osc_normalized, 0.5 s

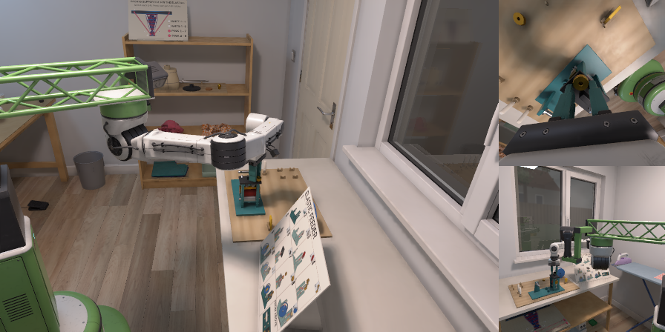R 780 -82 961, 0 0 -100, -85 -53 0, 29. Base. Camera 110 -1098 1659, 47 74 -47, 85 -52 3

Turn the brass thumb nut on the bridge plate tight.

[0.130, -0.168, -0.004, 0.000, 0.000, 0.000, 0.39, 0.000, 0.000, 0.001]
